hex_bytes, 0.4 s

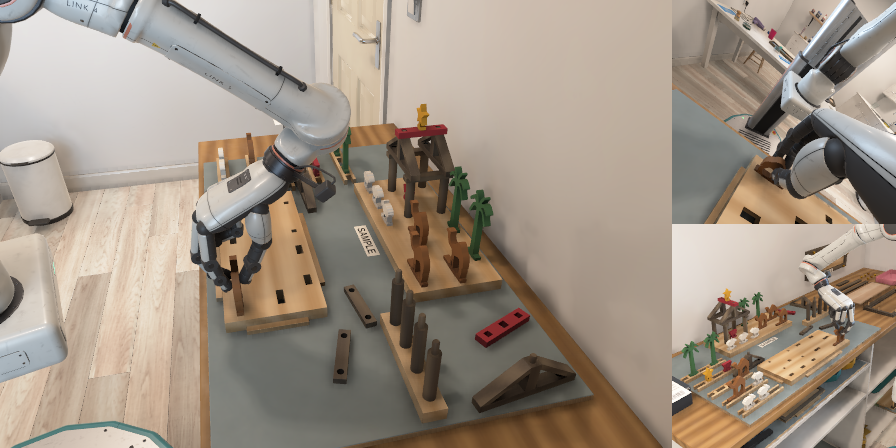R -171 534 672, -8 100 2, -97 -7 -25, 8, tips 21 51 176, 34 80 178, 9 80 178, -15 61 79, -31 59 73. Base. Camera 630, -1 54 84, 100 1 0

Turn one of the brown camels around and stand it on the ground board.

800800800800800800E4F7FF7BC80780A846804802848805800800800800800800800800800
